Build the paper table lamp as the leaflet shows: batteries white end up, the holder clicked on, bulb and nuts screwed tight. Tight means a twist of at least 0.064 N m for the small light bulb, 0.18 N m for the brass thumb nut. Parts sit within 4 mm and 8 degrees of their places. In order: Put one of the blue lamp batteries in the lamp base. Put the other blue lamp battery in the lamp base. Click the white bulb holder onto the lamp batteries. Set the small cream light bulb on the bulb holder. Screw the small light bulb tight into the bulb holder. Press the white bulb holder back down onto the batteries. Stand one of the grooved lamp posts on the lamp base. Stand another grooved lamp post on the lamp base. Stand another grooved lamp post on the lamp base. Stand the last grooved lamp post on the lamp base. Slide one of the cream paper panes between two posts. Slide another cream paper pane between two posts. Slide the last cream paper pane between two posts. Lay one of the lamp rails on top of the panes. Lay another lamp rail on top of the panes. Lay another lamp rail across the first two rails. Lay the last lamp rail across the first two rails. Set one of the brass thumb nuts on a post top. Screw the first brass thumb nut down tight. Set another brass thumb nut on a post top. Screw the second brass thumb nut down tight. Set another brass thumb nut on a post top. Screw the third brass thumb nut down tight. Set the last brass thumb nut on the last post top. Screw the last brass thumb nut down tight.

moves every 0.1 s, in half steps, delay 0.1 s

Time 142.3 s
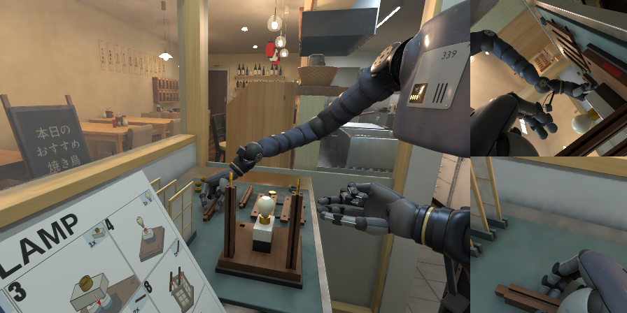C514 R480587428488587452403501524015t515532624i524561625m506562625r490541563l479539558e577529486 L540551353403504525475493403036t515478625i524428626m506428625r490460566l479461560e570509247

R498460501t502515496i499492498m499493498l501500498
R500458500r500500497l500500498
R500472500l500500498
R500490500500498500500m500493497r500501497l500500498
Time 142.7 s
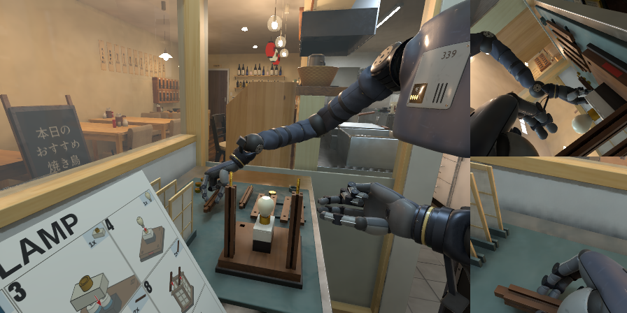C514 R480579428488587452403501524015t515532624i524562626m506562626r490541560l479540555e577527488 L540551353403504525475493403036t515478625i524428626m506428625r490460566l479461560e570509247

hold
R500500500i498491497r500501498l500501498
R502496499501500502500
R502470499501494506500
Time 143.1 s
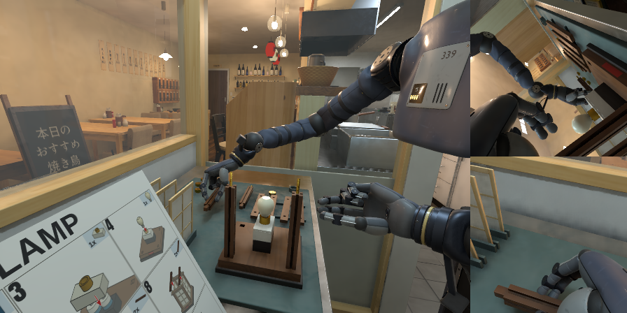C514 R480578428489587452403500523015t515532624i524561626m506562625r490542557l479540552e577526489 L540551353403504525475493403036t515478625i524428626m506428625r490460566l479461560e570509247

R502438499503486512500r499501499l500501499e502468525
R503412497504480520500e504456533
R505398496505478522500e507452534
R505396496506476524500e506450532
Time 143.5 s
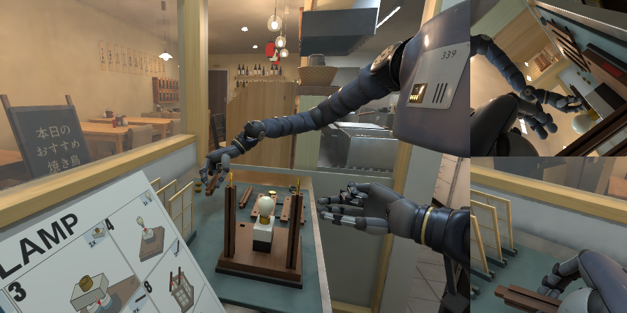C514 R480564428484587452401489512015t515532625i524561626m506562625r490542556l478541551e578521493 L540551353403504525475493403036t515478625i524428626m506428625r490460566l479461560e570509247

R505402496504474524500t503518495m500492497r500501499
R508418492504474524500t503516495m500493497
R508430492505474526500
R509444490505474526500t502515495
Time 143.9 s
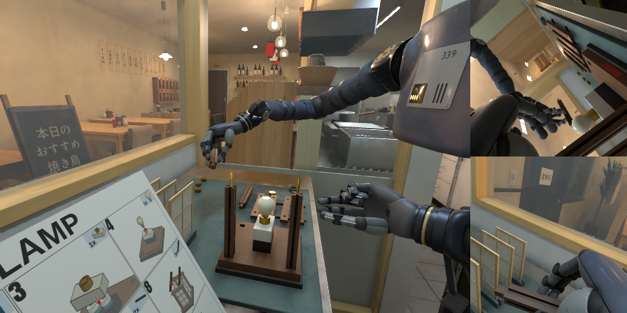C514 R481543427477585453405470492015t515532625i524561626m507562625r490543556l478542551e579510500 L540551353403504525475493403036t515478625i524428626m506428625r490460566l479461560e570509247

R510456489504474524500
R512464488504472524500
R510470489505472526500t502517495m499493497
R510476489504474524500
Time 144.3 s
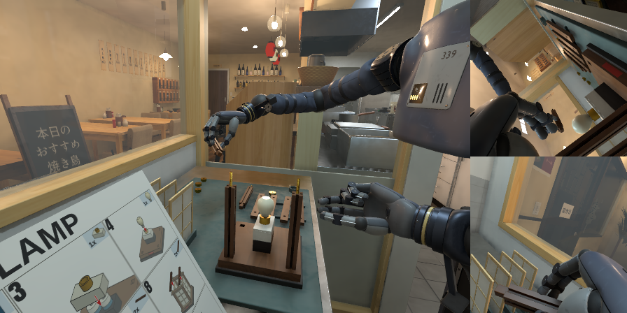C514 R483534424471582451416453472015t515531625i524561626m507562625r490543556l478542551e581503503 L540551353403504525475493403036t515478625i524428626m506428625r490460566l479461560e570509247

R510482487504476524500t502515495m499494497
R510486487506476524500e507520497
R511488486506474524500e510546489
R513492485505472526500
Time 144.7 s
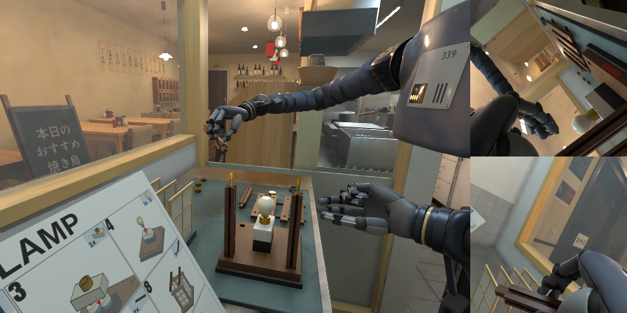C514 R485530421466578448433441456015t515531624i524561626m506561625r490543556l478542551e581502504 L540551353403504525475493403036t515478625i524428626m506428625r490460566l479461560e570509247

R513494485504472529500
R515498485505472526500
R512500484505474526500
R511500484506474528500
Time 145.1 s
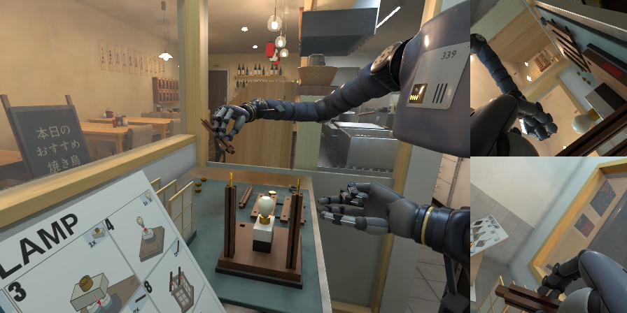C514 R488528418462573443457431441015t515531624i524561626m506561625r490543556l478542551e584514500 L540551353403504525475493403036t515478625i524428626m506428625r490460566l479461560e570509247

R511502484507474525500
R512502484507472525500
R513502485505472526500
R513502485505474526500
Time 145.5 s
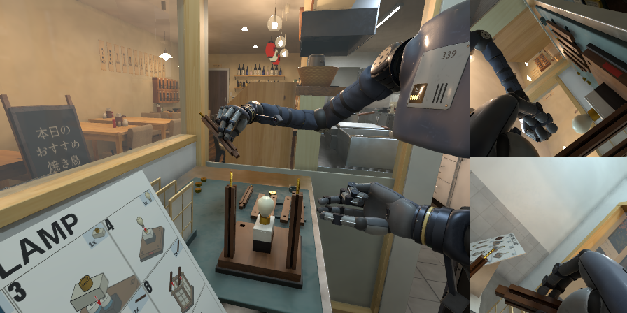C514 R491529414460567438484428432015t515531624i524561626m506561625r490543556l478542551e582522494 L540551353403504525475493403036t515478625i524428626m506428625r490460566l479461560e570509247

R511500486507474525500
R511502484507474525500e479510483
R511506484505474526500e479508483
R511510486504472524500
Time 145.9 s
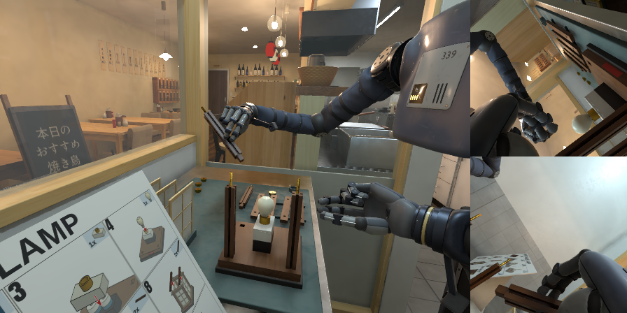C514 R493529411460562433513431429015t515531624i524561626m506561625r490543556l478542551e579527490 L540551353403504525475493403036t515478625i524428626m506428625r490460566l479461560e570509247

R511512486506472524500
R511516486507474525500
R510518487505474526500
R509522485505474526500
